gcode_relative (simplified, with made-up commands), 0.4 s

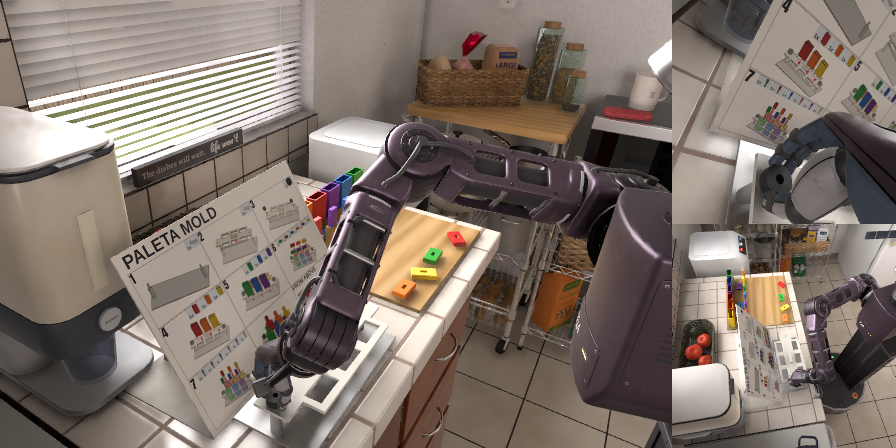R 503 77 79, 0 0 -100, 78 -63 0, 19, tips 12 22 104, 21 53 105, 6 55 105, -8 36 47, -18 35 42. Base. Camera 292 556 643, 23 -85 -48, -96 -28 3

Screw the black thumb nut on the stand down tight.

G91 G1 X-0.9 Y0.5 Z0.0 A0.0 B0.1 C-6.8 S4.8
M100 (thumb) -0.8 -6.5 4.1
M100 (index) 0.0 1.6 0.9
M100 (middle) -0.1 2.1 1.0
